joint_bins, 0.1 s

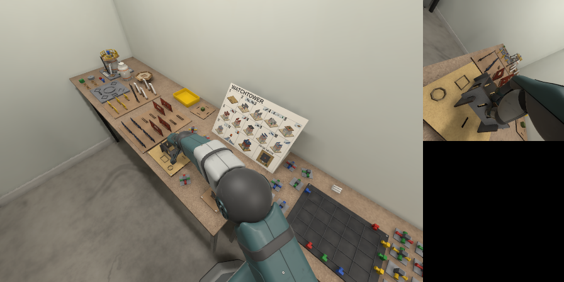R joints -81 53 72 10 -21, 169 736 74, 24 13 -96, -15 98 9, 0, tips 15 40 123, 24 52 125, 6 52 125. Torso joints 643. Base. Head 52 50. Camera -13 234 732, 39 51 -77, 79 -61 0

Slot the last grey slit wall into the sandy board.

128 128 132 121 126 1 128 128 128 128 128 128 128 128 128 128 128 128 128 128 128
